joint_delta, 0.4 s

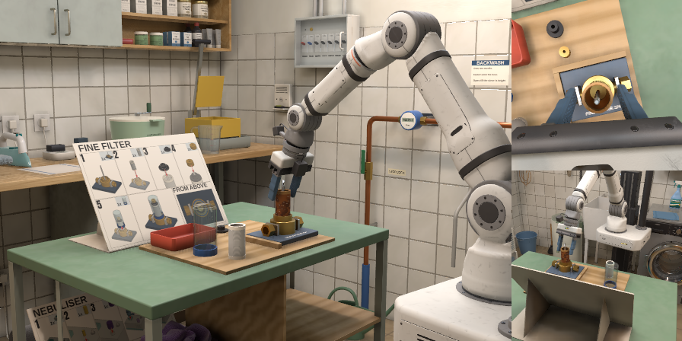R joints 0 30 95 0 32 0, 701 1 130, 38 0 -93, 1 -100 1, 60. Torso joints 445. Camera -574 1091 441, 78 -61 -15, -62 -79 0

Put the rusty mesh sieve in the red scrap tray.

R500503506500490500500
